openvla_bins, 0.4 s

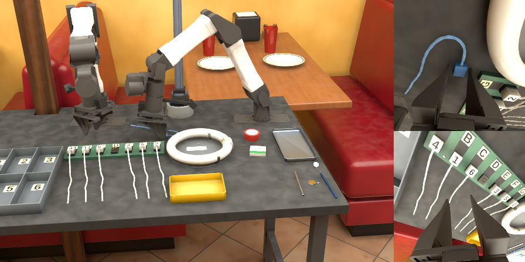R -322 -6 1393, 12 90 42, 61 -40 68, 38. L -113 13 1568, -13 89 44, 7 45 -89, 34. Camera 730, -3 -89 -45

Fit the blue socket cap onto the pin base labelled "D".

128 128 128 128 128 128 129 124 107 116 125 125 134 117
